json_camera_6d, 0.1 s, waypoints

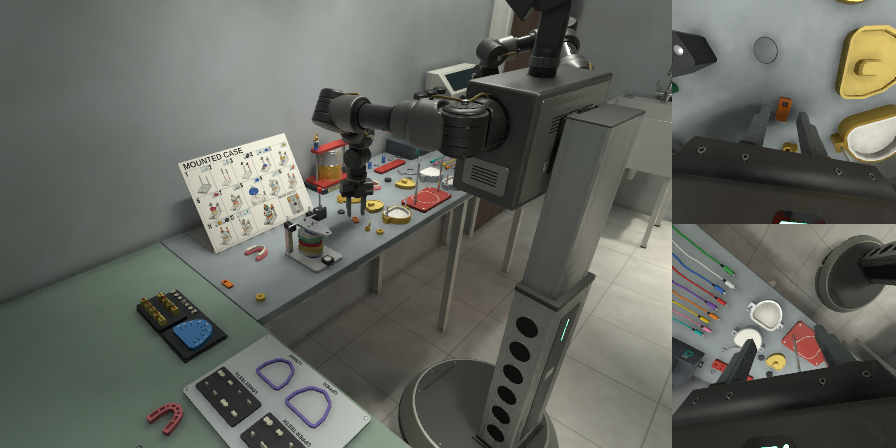R 529 -349 1623, 0 87 50, 12 49 -86, 81. L 71 -42 1523, 0 87 50, 98 -10 17, 38. Base. Camera 755, 0 -87 -50
{"right": {"position": [0.529, -0.349, 1.623], "rotation": [0.993, -0.058, 0.105, 0.120, 0.495, -0.861], "gripper": 0.081}, "left": {"position": [0.071, -0.042, 1.523], "rotation": [-0.201, -0.486, 0.850, 0.980, -0.099, 0.175], "gripper": 0.038}, "base": [0.000, 0.000, 0.000]}

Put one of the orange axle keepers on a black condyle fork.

{"right": {"position": [0.529, -0.349, 1.623], "rotation": [0.993, -0.059, 0.104, 0.120, 0.496, -0.860], "gripper": 0.081}, "left": {"position": [0.071, -0.033, 1.526], "rotation": [-0.202, -0.487, 0.850, 0.979, -0.099, 0.175], "gripper": 0.038}, "base": [0.000, 0.000, 0.000]}
